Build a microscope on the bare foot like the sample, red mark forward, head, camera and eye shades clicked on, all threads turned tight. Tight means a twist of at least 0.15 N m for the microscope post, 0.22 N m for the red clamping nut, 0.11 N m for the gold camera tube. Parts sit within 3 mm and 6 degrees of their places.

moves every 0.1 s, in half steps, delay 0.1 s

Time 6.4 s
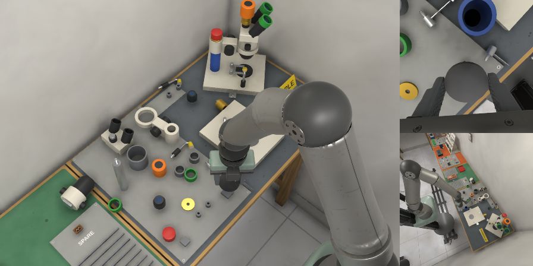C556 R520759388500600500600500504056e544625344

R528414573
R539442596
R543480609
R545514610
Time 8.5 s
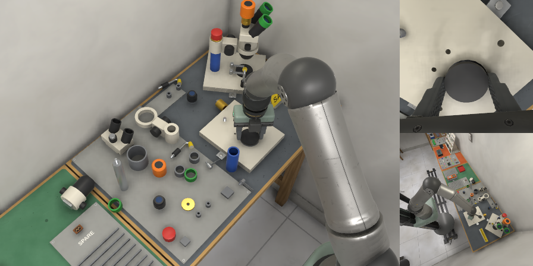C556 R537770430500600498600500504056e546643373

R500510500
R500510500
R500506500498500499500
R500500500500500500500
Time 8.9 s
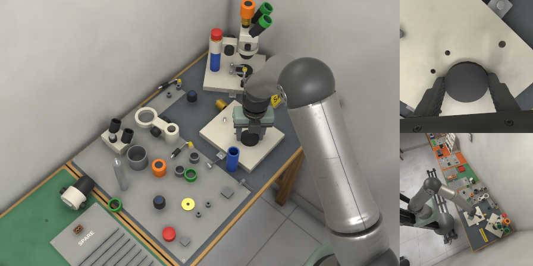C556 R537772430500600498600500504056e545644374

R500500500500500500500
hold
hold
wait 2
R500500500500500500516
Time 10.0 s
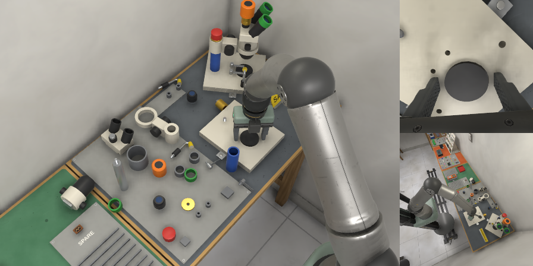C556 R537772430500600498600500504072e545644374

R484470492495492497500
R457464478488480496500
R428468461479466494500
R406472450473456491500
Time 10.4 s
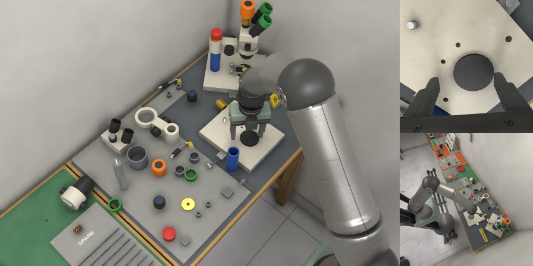C556 R532766428502600494599499512072e544642371

R399470447472450488500
R403472449474452489500
R413476454475458492500
R441492466480470495500
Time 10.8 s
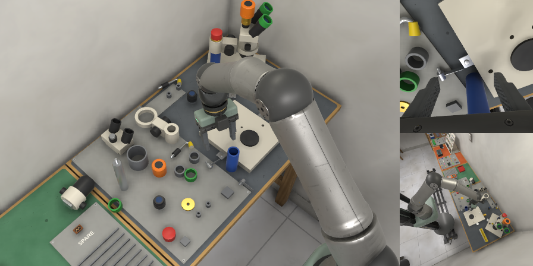C556 R511760417515596477589497546072e534646368

R471512477488482496500
R491516487
hold
R501502498500500500500
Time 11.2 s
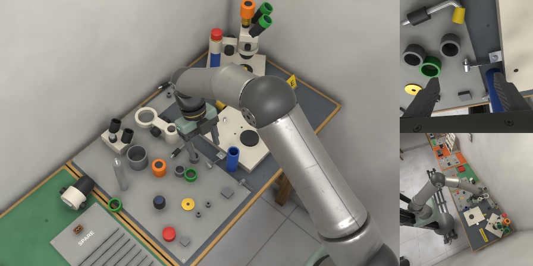C556 R503760411522593470580500560072e529651369

hold
R500500500500500500460
R508510493500500500460
R516528481500502500460
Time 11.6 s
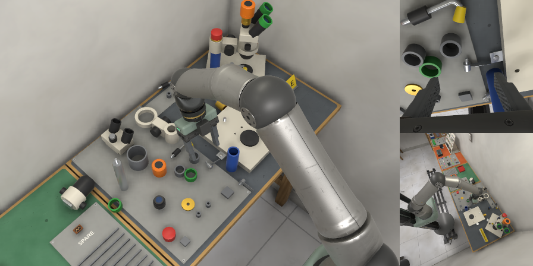C556 R503761411522593470580500560067e529651369

R520544474
R520556474
R517552480
R511536488
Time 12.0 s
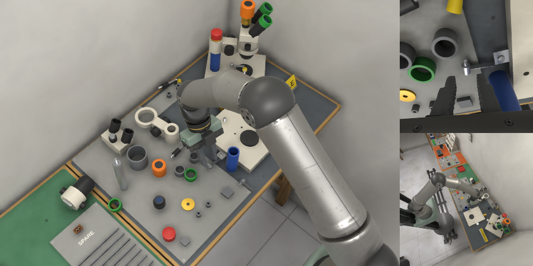C556 R507770406522593470581500559027e529652369

R505520494
hold
hold
R500498500
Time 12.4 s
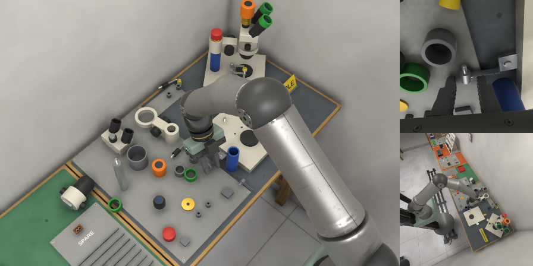C556 R508775404522593470581500559027e528653370

R500494500
hold
hold
hold
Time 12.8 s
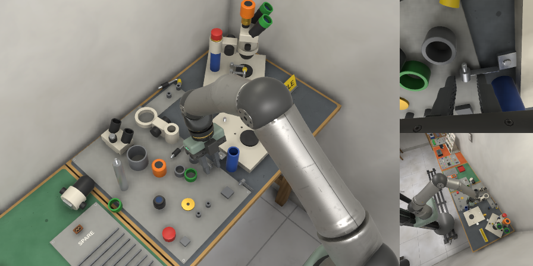C556 R508774404522593470581500559027e528653370

R500500500500502500473
hold
R500500500500500500500
hold
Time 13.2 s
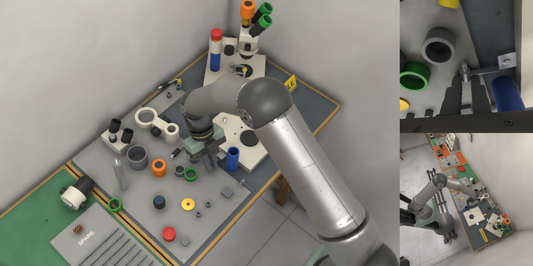C556 R508774404522593470581500558011e528653370

R499488502
R502468505
R513460522502494501500
R530468551503488499500
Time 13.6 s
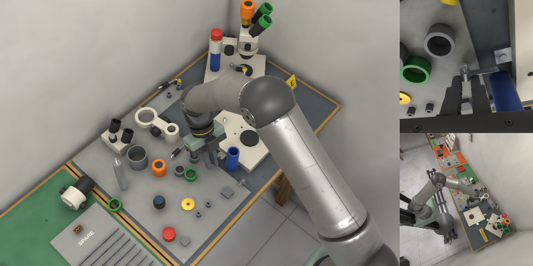C556 R509769405522593470581500559011e529651369

R545476579503482499500
R556480598503478499500
R566484605505474498500
R576488603507472499500
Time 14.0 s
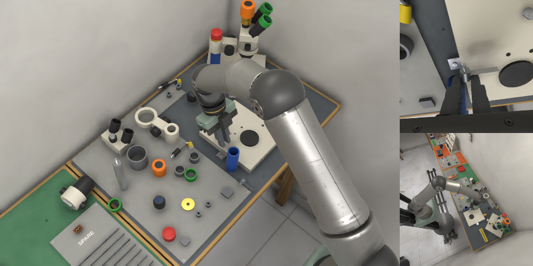C556 R520764424526594476571498570011e534651374

R589494590507472499500
R604502573505472498500
R612512552505472498500
R618518528507474499500
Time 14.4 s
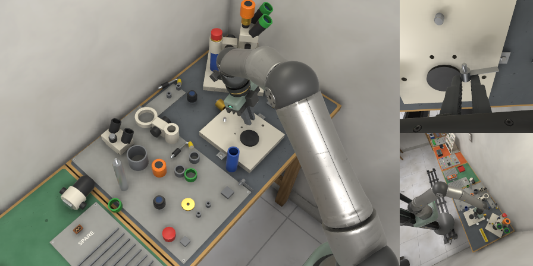C556 R540764442531594486554494584011e542653381

R616522514507476499500
R606522509505478498500
R580526505503482499500
R544532502
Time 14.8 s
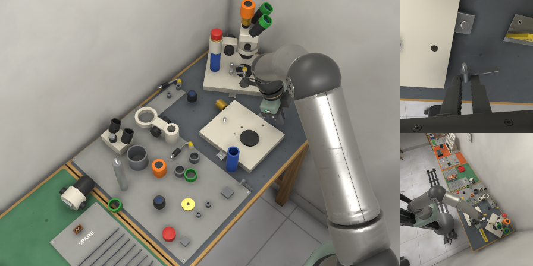C556 R565769445533594496539490592011e552650383

R518526500501496498500
R504514500
hold
hold
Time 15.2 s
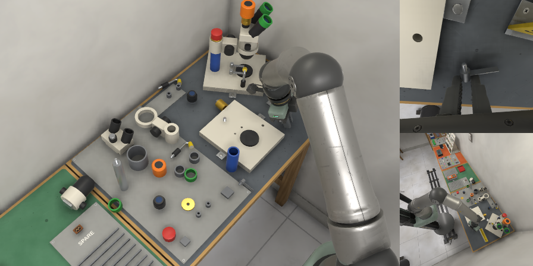C556 R569773445534594497536490593011e553652385

R498500499499502502500
R498502499499504502500
R498506499498508504500
R498510499
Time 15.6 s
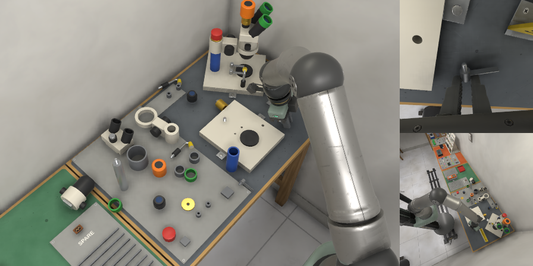C556 R568774445533594496538491592011e554652385

R500510500499504502500
R498510499
R500510500
hold
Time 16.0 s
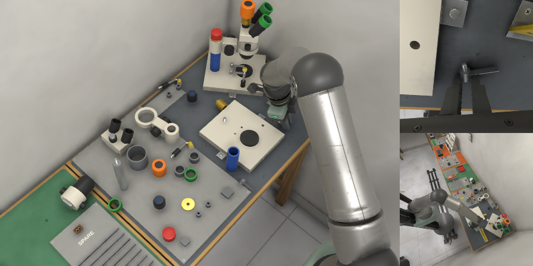C556 R568775445532595495541492591011e554653386

R500500500
hold
hold
hold
hold
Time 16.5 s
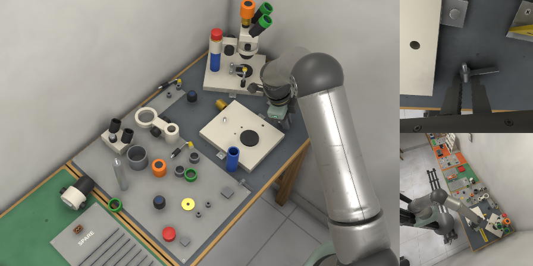C556 R568775445532595495541492591011e554653386

hold
R500500500500500500515
hold
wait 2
R497490501501500503500
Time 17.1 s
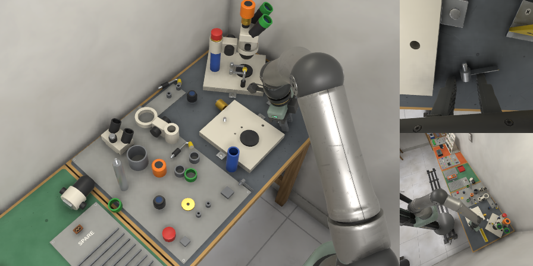C556 R568775445532595495541492591026e554653386

R493474501504500506500
R496468498507500517500
R504478497510498530500
R513486496511498539500
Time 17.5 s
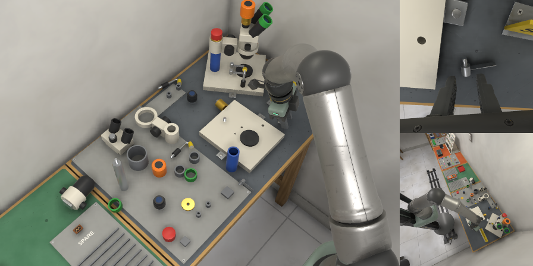C556 R567771445525597497541492591026e558649384

R513490496516498544500
R514488494516498544500
R516488495516498544500
R515488496515498541500
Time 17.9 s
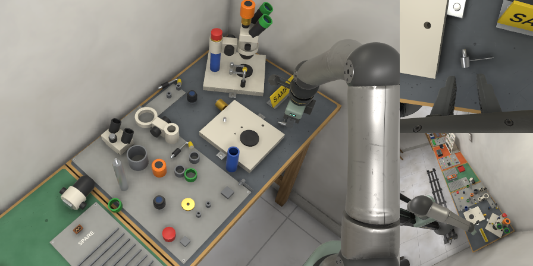C556 R570768443495600508542495591026e580641380

R513488496514498539500
R512490495513496540500
R514488494515496541500
R516486495515498541500
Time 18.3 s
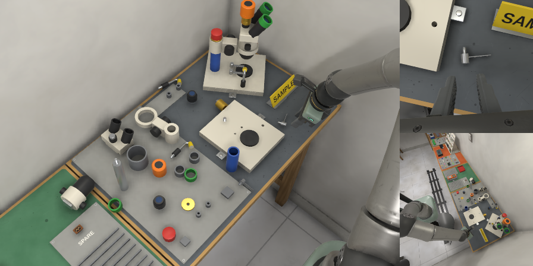C556 R573766442466592519541497591026e608642376

R514484494514498543500
R513484496514498543500
R513486496513498540500
R505492498511498532500
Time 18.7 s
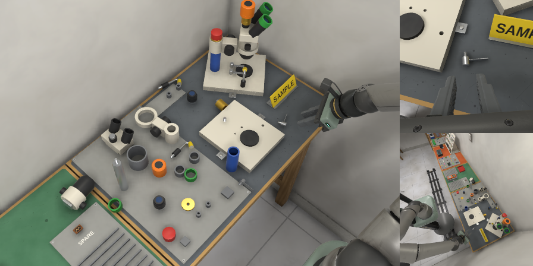C556 R576762441440575528540499592026e639655366

R494504504508498520500
R488510505504500511500
hold
hold
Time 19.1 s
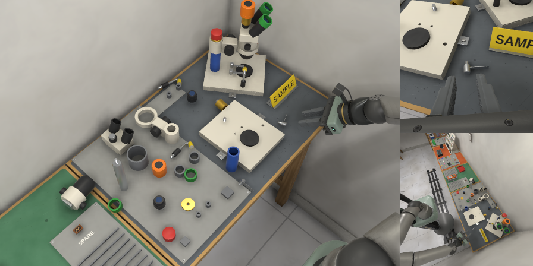C556 R576762442428562531539500592026e651668362

hold
hold
hold
R487520503502504501500
R476540508502506501500
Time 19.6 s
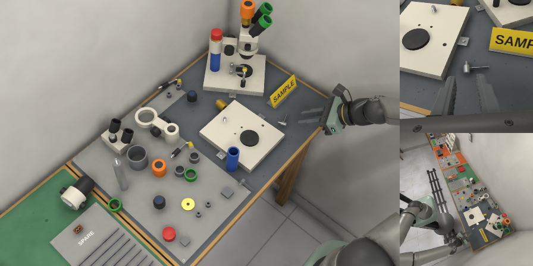C556 R576762442428562531540500592026e652668362

R464548513500506500500
R458546517
R462536517
R476522512
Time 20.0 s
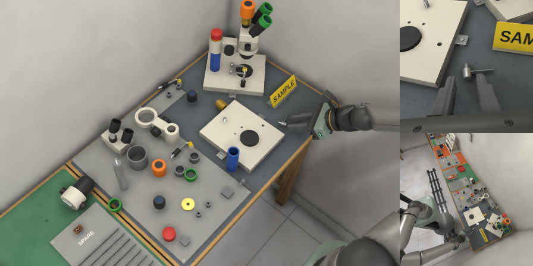C556 R569772444429561534543500590026e652677368

R488510505
hold
hold
R500500500500502500473
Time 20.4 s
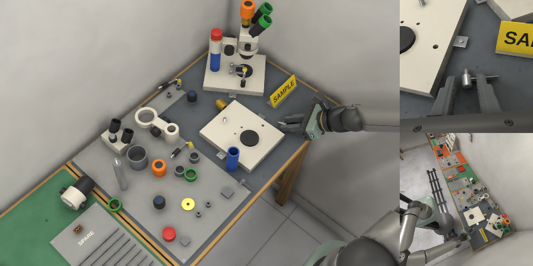C556 R565775446429561534543500590026e650680372

hold
hold
hold
R500498500
R497478501498500499500
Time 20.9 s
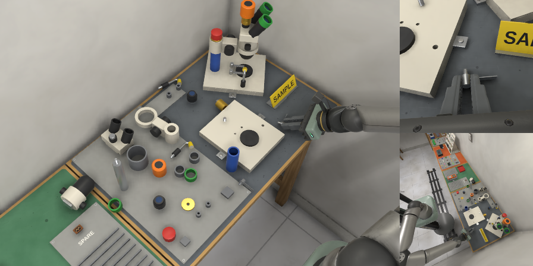C556 R565775446429561535544500590011e650680371

R496460500494504499500
R489462499480516495500
R480474499466526492500
R474482498457532492500
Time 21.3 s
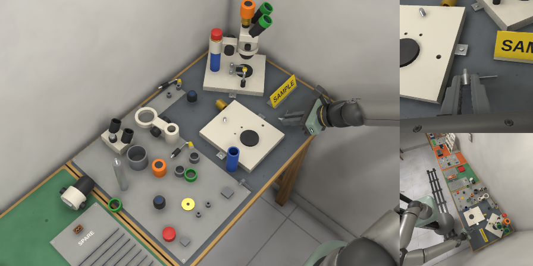C556 R564768446432565534549505587011e645671372

R472484497452538489500
R471484496450540488500
R470482498450540488500
R472482497450540488500
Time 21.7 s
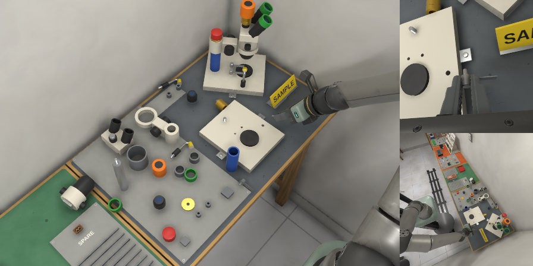C556 R558765445445580525571528564011e618649378

R469482495450540488500
R468486493450540488500
R468490493449540490500
R465494494449540490500
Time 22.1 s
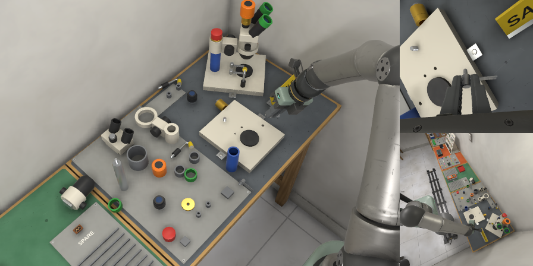C556 R552761444457590507588539527011e588641380

R463498493448540487500
R462500492450540488500
R462502492449540490500
R462502492449542490500
